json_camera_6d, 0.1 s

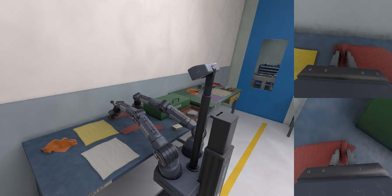R -98 167 1631, -2 81 59, 99 9 -8, 24. L -350 184 1536, -49 56 67, 71 -19 68, 24. Base. Camera 1523, 6 -94 -33
{"right": {"position": [-0.098, 0.167, 1.631], "rotation": [0.120, -0.586, 0.801, 0.992, 0.091, -0.083], "gripper": 0.024}, "left": {"position": [-0.350, 0.184, 1.536], "rotation": [-0.510, -0.807, 0.298, 0.705, -0.195, 0.682], "gripper": 0.024}, "base": [0.000, 0.000, 0.000]}

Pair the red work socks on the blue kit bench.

{"right": {"position": [-0.101, 0.168, 1.632], "rotation": [0.121, -0.586, 0.801, 0.992, 0.091, -0.083], "gripper": 0.018}, "left": {"position": [-0.348, 0.186, 1.539], "rotation": [-0.515, -0.805, 0.295, 0.706, -0.204, 0.678], "gripper": 0.016}, "base": [0.000, 0.000, 0.000]}
